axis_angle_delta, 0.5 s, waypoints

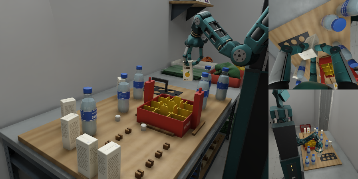R -143 -381 211, -1 -3 -100, 86 50 -2, 25, tips 0 -24 151, 11 6 148, -22 13 152. Base. Camera 1001 -157 434, -85 -42 -32, -45 89 3

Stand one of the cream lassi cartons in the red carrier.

position: 0.0 0.0 0.0; rotation: 0.70 -0.50 0.51 0.3; gripper: 1.0; thumb: -0.1 3.1 -1.9; index: -1.7 -0.9 -1.0; middle: 3.7 -2.9 -3.3
base: 3.0 0.0 -0.7
